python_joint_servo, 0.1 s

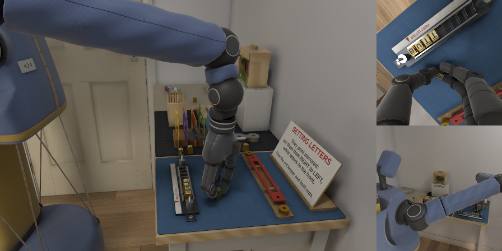R joints 115 45 -126 90 -72 21 69, 821 -404 29, -4 5 -100, 45 89 3, 7, tips 0 -15 175, 15 10 175, -15 17 178. Torso joints 535. Base. Camera 792 -1012 481, -6 91 -41, 100 7 0
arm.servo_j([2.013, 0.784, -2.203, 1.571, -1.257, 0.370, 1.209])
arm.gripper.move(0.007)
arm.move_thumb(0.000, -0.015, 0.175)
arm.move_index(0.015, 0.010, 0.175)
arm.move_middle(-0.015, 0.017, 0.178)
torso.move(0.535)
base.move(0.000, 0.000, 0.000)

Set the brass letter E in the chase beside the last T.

arm.servo_j([2.015, 0.784, -2.203, 1.572, -1.258, 0.371, 1.209])
arm.gripper.move(0.000)
arm.move_thumb(0.000, -0.009, 0.173)
arm.move_middle(-0.015, 0.008, 0.175)
